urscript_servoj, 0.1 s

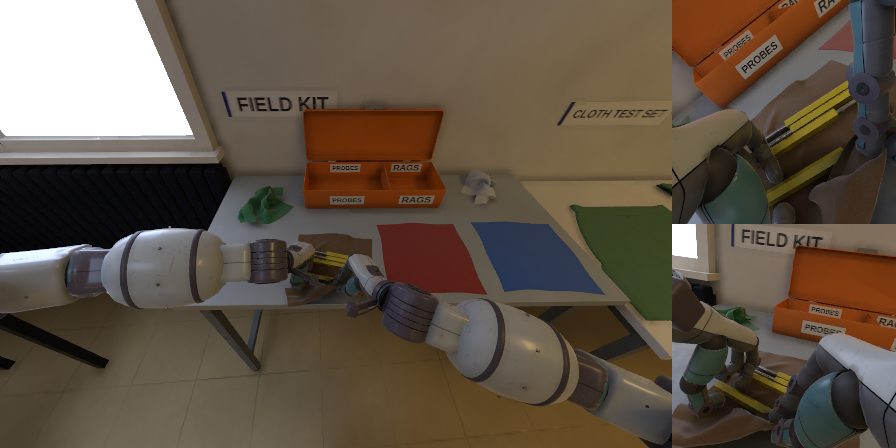R joints 49 47 -61 134 5 -62 85, 543 -14 868, 18 44 -88, 98 1 20, 0, tips 20 48 154, 31 63 155, 6 63 154. L joints 88 50 -96 123 27 -65 75, 598 94 820, -1 0 -100, -97 23 1, 13, tips 24 -34 133, 26 -82 135, 8 -54 93. Torso joints 482. Base. Head 0 45. Camera 196 0 1448, 71 0 -71, 0 -100 0
servoj([0.8491, 0.8211, -1.0566, 2.3345, 0.0794, -1.0802, 1.4757]) # right
rq_move(255) # right
set_thumb([0.020, 0.048, 0.154]) # right
set_index([0.031, 0.063, 0.155]) # right
set_middle([0.006, 0.063, 0.154]) # right
servoj([1.5419, 0.8664, -1.6755, 2.1497, 0.4695, -1.1417, 1.3175]) # left
rq_move(227) # left
set_thumb([0.024, -0.034, 0.133]) # left
set_index([0.026, -0.082, 0.135]) # left
set_middle([0.008, -0.054, 0.093]) # left
set_torso([0.482])
set_base([0.000, 0.000, 0.0000])
set_head([0.0012, 0.7864])

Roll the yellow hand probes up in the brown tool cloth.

set_thumb([0.023, 0.066, 0.148]) # right
set_index([0.029, 0.050, 0.151]) # right
set_middle([0.007, 0.058, 0.152]) # right
servoj([1.5434, 0.8681, -1.6741, 2.1547, 0.4718, -1.1454, 1.3174]) # left
set_thumb([0.024, -0.034, 0.134]) # left
set_index([0.025, -0.082, 0.135]) # left
set_middle([0.008, -0.054, 0.092]) # left
